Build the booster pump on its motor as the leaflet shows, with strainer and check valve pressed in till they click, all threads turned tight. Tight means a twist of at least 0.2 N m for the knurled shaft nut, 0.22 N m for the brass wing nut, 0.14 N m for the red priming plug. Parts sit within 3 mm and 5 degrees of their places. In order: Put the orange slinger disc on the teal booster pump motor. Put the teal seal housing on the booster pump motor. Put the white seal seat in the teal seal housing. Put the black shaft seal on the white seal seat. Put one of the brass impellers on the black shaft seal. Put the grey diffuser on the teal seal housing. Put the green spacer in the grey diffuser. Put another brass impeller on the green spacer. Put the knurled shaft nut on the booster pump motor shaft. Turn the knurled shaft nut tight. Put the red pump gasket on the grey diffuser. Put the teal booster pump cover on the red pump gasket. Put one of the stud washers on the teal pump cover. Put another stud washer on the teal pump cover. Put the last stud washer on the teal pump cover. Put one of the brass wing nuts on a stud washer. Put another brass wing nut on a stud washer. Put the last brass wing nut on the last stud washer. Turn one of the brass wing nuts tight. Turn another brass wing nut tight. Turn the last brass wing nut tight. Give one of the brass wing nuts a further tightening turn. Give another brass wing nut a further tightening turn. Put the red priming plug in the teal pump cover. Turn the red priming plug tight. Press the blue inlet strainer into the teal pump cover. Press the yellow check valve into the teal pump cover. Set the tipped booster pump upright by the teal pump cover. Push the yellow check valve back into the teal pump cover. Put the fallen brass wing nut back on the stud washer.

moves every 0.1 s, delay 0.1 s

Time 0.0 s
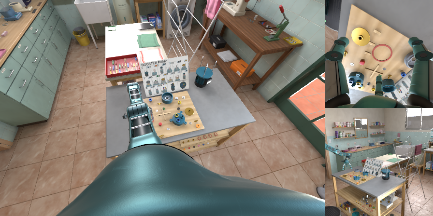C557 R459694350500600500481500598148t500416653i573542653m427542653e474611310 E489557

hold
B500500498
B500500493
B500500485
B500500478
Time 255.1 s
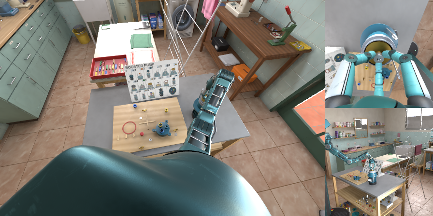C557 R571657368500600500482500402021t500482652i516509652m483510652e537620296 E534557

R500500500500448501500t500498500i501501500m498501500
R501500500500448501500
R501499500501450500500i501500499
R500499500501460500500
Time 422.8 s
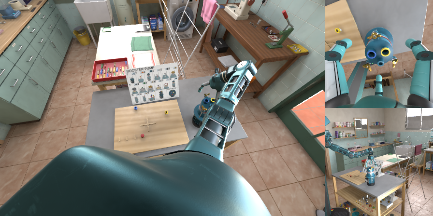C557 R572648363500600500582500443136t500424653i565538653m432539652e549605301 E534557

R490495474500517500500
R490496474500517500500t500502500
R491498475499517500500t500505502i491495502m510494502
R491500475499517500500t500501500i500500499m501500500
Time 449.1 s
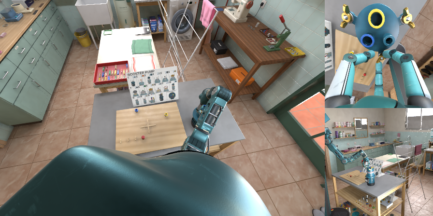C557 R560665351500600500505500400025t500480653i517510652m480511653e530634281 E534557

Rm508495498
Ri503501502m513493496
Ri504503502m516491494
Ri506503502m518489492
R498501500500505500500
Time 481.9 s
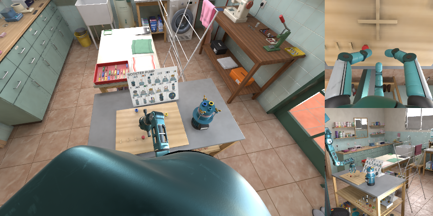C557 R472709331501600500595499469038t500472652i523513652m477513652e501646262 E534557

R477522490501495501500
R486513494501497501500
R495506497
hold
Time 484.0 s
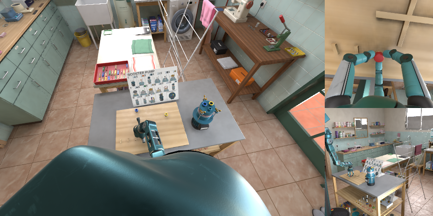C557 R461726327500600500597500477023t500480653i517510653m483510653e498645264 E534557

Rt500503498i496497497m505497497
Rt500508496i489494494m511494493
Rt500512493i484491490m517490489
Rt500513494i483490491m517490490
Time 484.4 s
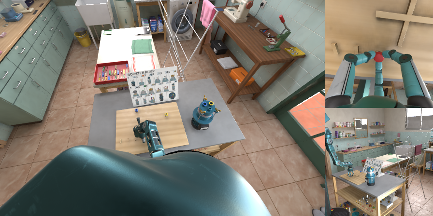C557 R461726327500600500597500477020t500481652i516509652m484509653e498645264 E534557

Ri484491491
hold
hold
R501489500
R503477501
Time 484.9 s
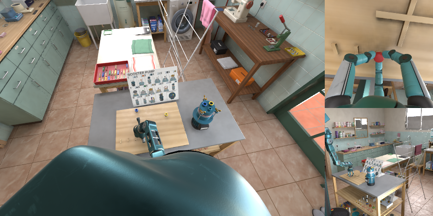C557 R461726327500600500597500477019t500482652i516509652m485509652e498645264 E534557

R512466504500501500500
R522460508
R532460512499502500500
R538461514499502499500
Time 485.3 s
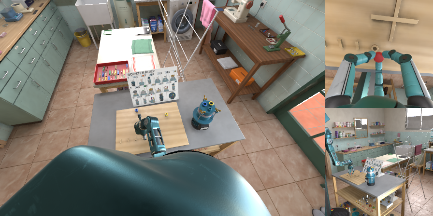C557 R466713329499600501597501476019t500482652i516509652m485509652e500646261 E534557

R541463516499502499500
R543465516499503499500
R544466516500503500500
R545467516500503500500
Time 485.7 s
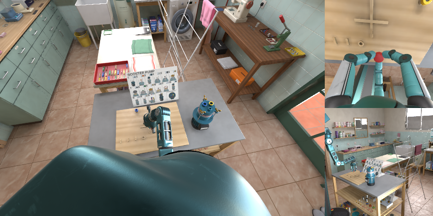C557 R483697335500600500596500473019t500482652i516509652m485509652e504645264 E534557

R545468515500503499500
R545468515499503499500
R546468514499504499500
R547469513499506500500
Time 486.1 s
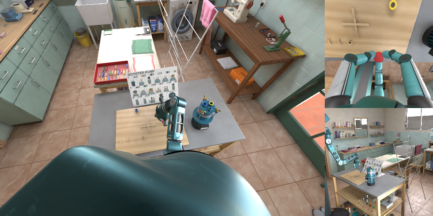C557 R502683341500600500595500469019t500482652i516509652m485509652e510642273 E534557

R547470512500507500500
R547470511500508499500
R548471513500509499500
R548471515500508500500
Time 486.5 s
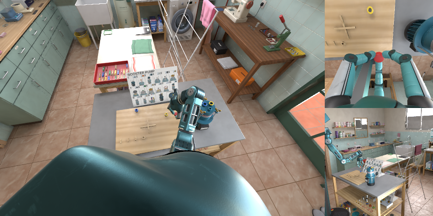C557 R522670346500600500591500459019t500482652i516509652m485509652e519637281 E534557

R548473515500507500500
R549475514500506499500
R551480512500505499500
R553485508500504500500
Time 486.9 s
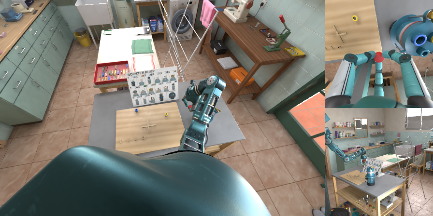C557 R543658353500600500586500450019t500482652i516509652m485509652e531628290 E534557

R554494501500501500500
R552502495500498499500
R541507492
R528507493500498499500
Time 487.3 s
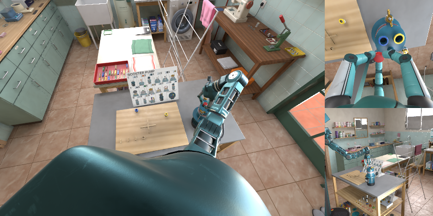C557 R565655354499600499585500448019t500482652i516509652m485509652e544618294 E534557

R513504496
hold
R499500500
hold
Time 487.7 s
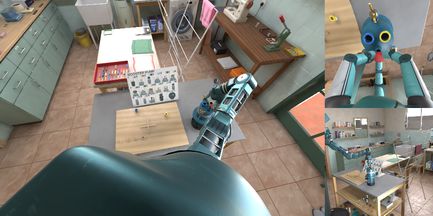C557 R573657352500600500586500450019t500482652i516509652m485509652e548615293 E534557

R500501500
R500504500
R500507500
R500508501
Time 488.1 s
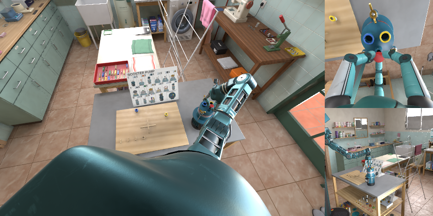C557 R573658352500600500586499450019t500482652i516509652m485509652e548615293 E534557

R500507501
R500504500
hold
hold
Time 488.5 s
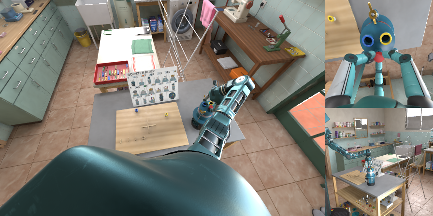C557 R573661352500600499586499450019t500482652i516509652m485509652e547616293 E534557

R500500499500508500500
R500500500500516500500
R500500500500519500500
R500500499501519500500i485490491m516490491
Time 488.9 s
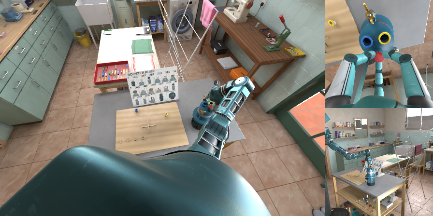C557 R573661352500600499580500440019t500482652i516509652m485509652e546618292 E534557

R500500500501520500500
R500500500500520500500
R500500500500519500500
R500500500500519500500
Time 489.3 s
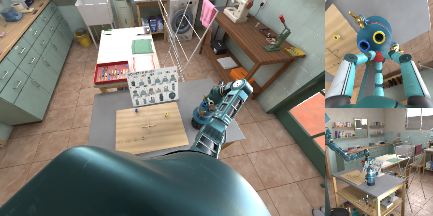C557 R573661352500600500560500420019t500482652i515509652m485509652e544622289 E534557

R500500500500519500500
R499500500500518499500
R499500500500512499500
Rt500513494i485490491m515490491
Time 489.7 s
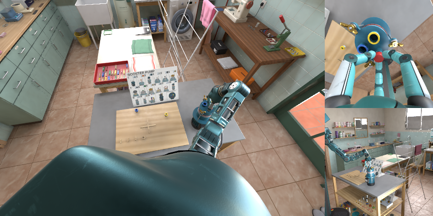C557 R573661352500600500535500407019t500482652i516509652m485509652e541626287 E534557

R500500500i485490491m515490491
Ri485490491m515490491
Rt500510496i488492494m512492494
R500499500500499500500t500503498i496497498m504497498
R500498500t500499500i501500500m499500500
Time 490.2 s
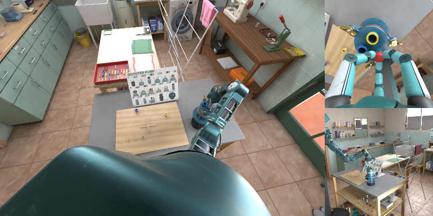C557 R573661352500600500532500405019t500482652i516509652m484509652e540626286 E534557

R500498500500498501500t500499500m499501500
Rt500498500i501501500m499501500
Rt500498500i502501500m498501500
R500500500t500495500i505503500m495503500
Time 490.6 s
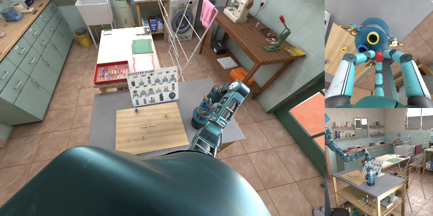C557 R573660352500600500534500406024t500480652i517510653m482510653e541626287 E534557

Rt500492500i507504500m493504500
hold
hold
Ri502501500
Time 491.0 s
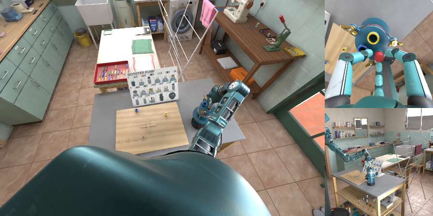C557 R573660352500600500534500406038t500473652i523513653m477513653e541626287 E534557

R498500501
R488500509
R481500515
R488500508
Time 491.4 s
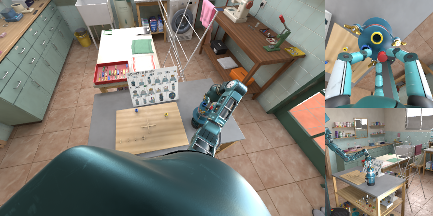C557 R570660355500600500534500406042t500471652i526515653m475514653e540626288 E534557

R499500497500500500500
R502501488i494497498
R499501484i494497498
R492500485i494496498
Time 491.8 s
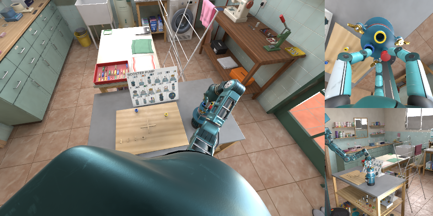C557 R569660353500600500534500406044t500471652i529517653m475514653e539626287 E534557

R489500488i493496498
R501500485i492495498
R514500483
R517500493i497498499
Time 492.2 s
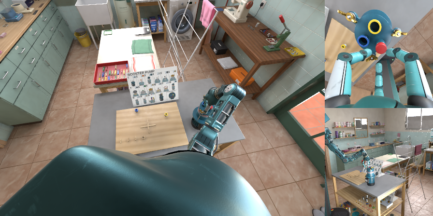C557 R569661348500600500534500406040t500471652i524514652m475514653e538630284 E534557

R512500505i502501500
R513500509i503502501
R516500506
R518500500
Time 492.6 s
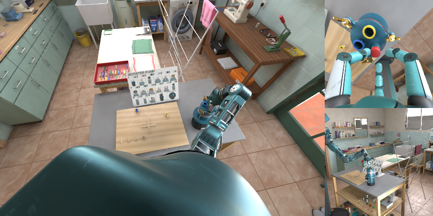C557 R574660349499600500534500406042t500468653i524514652m475514653e541628284 E534557

R516501497t500504499
R513501508t500506499
R508500521
R498499519t500502500
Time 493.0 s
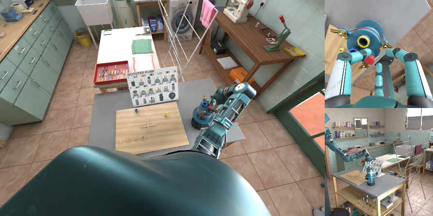C557 R579661352499600500534500406041t500471652i525514652m475514653e544624286 E534557

R489500508t500499500
R485500506
R484500511m502499499
R489500516
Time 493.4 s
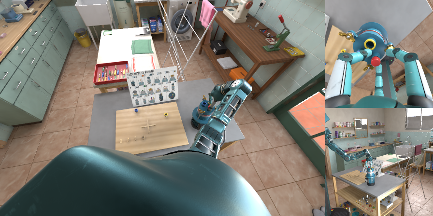C557 R575661356500600500534500406044t500471652i525514652m471517654e543622290 E534557

R493501516m505497498
R487501506m506496498
R479500494m506496498
R485500487m502499499
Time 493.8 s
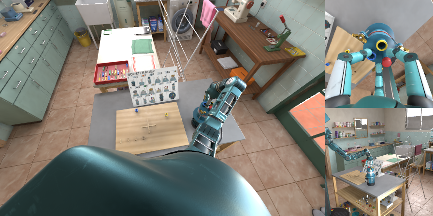C557 R570661358500600500534500406041t500471652i525514652m475514652e541622290 E534557

R498499486m499500500
R502501484m498501501
R499501483
R492500485
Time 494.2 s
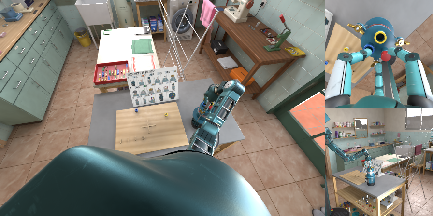C557 R569661353500600501534500406044t500471652i529517653m475514652e538626287 E534557

R489500487i495497498
R501500485i494496498
R515501483i493496498
R518500493i498499500
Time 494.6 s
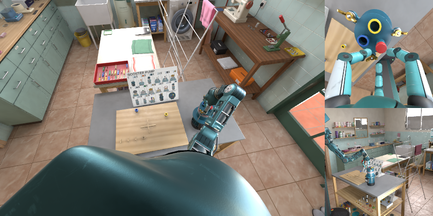C557 R569661348500600500534500406042t500471652i525514652m475515653e538630284 E534557

R513500505i501500500
R513500510i502501501
R516501507
R518500500t500503499
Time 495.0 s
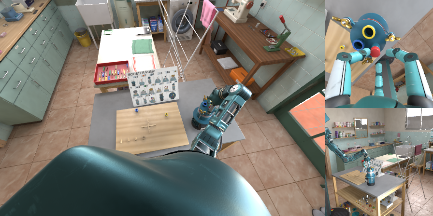C557 R574661349499600500534500406043t500468653i525514652m475515653e541628284 E534557

R516500497t500505499
R513500508
R508500521t500507499
R498499519t500502500
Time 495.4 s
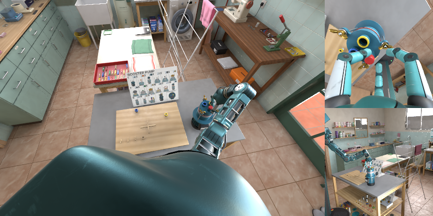C557 R579661351499600500534500406041t500471652i525515653m475515653e544624286 E534557

R489500508t500499500
R485501506
R484501511
R489500515m504498499
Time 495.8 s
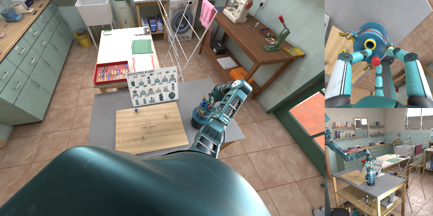C557 R576661356500600500534500406044t500471652i525515653m471517653e543622290 E534557

R493500516
R487501506m506496498
R478501494m506496498
R485500487m502499500
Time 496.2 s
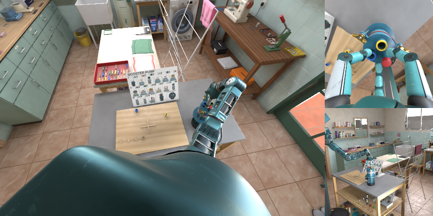C557 R570661358500600500534500406041t500471652i525515653m475514652e541622290 E534557

R499499486m499500501
R503500484
R499500483
R492500486i495497498
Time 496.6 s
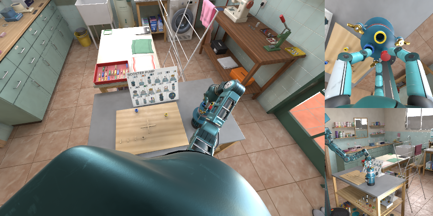C557 R569661353500600501534500406044t500471652i529517654m475514653e539626286 E534557

R487501489
R489500495i493496498
Ri492495497
hold
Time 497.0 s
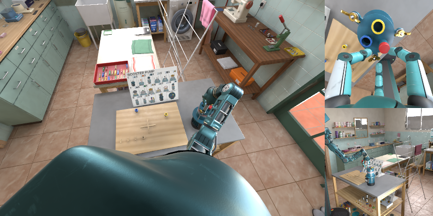C557 R566661350500600500533500406044t500471652i530517654m475514653e536630285 E534557

Ri491495497
R499500502i490494497
R500500500
R509500492i490494497
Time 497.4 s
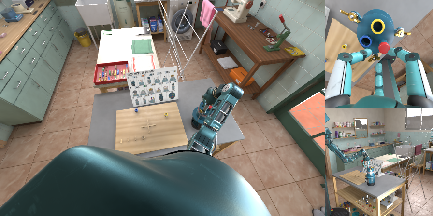C557 R566661350500600500533500406043t500471652i528516653m475514653e536630284 E534557

R518500486
R518500493i498499500
R512500505i504503502
R513499509i506503502
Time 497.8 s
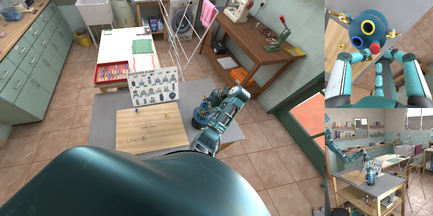C557 R571661347499600500534500406037t500470653i519511651m475514653e540630282 E534557

R516500507
R518500500
R517501496t500504499
R513500508t500506499
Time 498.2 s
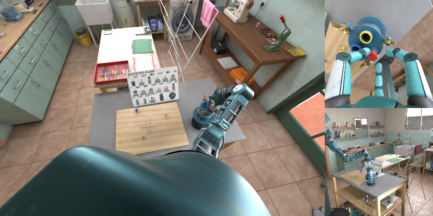C557 R577661348500600500534500406044t500466653i524514652m475514653e543626284 E534557

R507500522t500507498
R497499519t500502499
R489500508t500499500
R485501506
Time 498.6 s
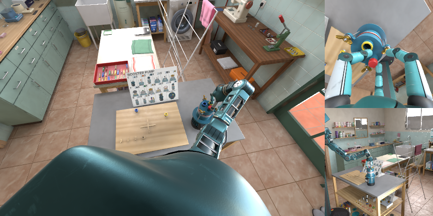C557 R578661354500600499534500406041t500473652i525514652m474515653e545621289 E534557

R484501511m501499499
R489500516
R493500516m505497498
R487501506m506496498
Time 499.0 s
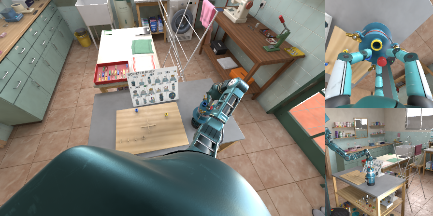C557 R574661359500600500534500406044t500471652i525514652m471517654e543622291 E534557

R479501493m506497498
R486500486m502499500
R498499486m499500500
R502500485m498501501
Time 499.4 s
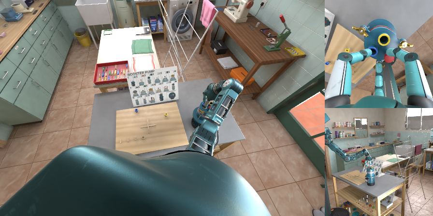C557 R568661356500600501534501406041t500471652i527515653m476514652e538625288 E534557

R498501483
R492500485
R490500487i495497498
R501500485i493496498
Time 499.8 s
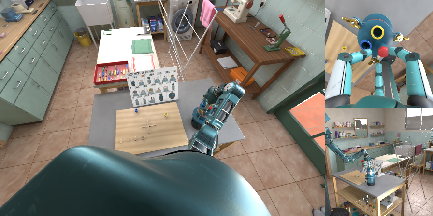C557 R567661351500600501534500406045t500471652i530517653m475515652e537628285 E534557

R515501483i493496498
R517501493i498499500
R512500505i501501501
R513500509
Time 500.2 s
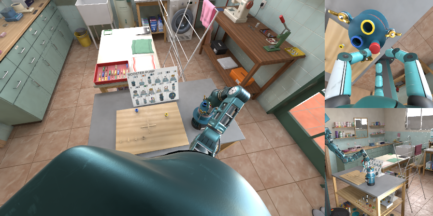C557 R571661346499600500534500406040t500471652i523513652m475515652e540630282 E534557

R517500507
R518500501
R516501497t500505499
R513501508
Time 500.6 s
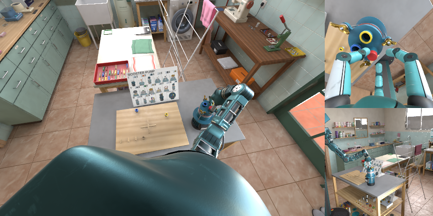C557 R577661348500600500534500406044t500466653i525514653m475515652e543626284 E534557

R508500521t500507499
R498499519t500502499
R489500508t500499500
R485500506
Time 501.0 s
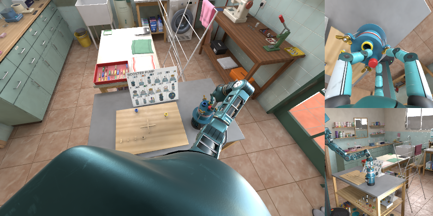C557 R579661355500600500534500406041t500473652i525514653m474515653e545621289 E534557

R483500511
R486501516
R487501518
R479503509
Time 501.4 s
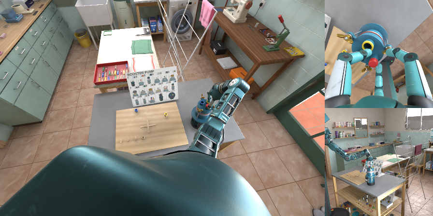C557 R575661358500600500534500406042t500471652i525514653m474515652e542622291 E534557

R471504499
R480505493
R495504489
R498503488i485491496
